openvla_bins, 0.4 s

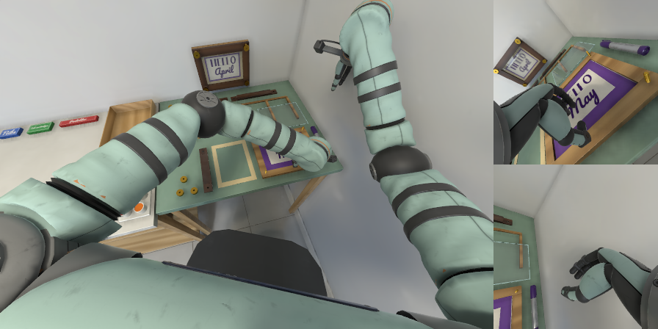R 283 -255 519, 2 51 86, 59 -70 40, 25, tips 13 20 104, 18 58 105, 4 58 105. L 169 -22 629, 3 51 86, 22 84 -50, 18, tips 14 -18 91, 14 -60 92, 5 -37 62. Base. Head 10 53. Camera 572, -2 -51 -86

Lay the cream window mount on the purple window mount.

128 128 128 128 128 128 80 128 128 128 128 128 128 128 128 128 125 125 122 128 130 132 47 128 126 128 128 130 128 128 128 128 128 128 128 128 128
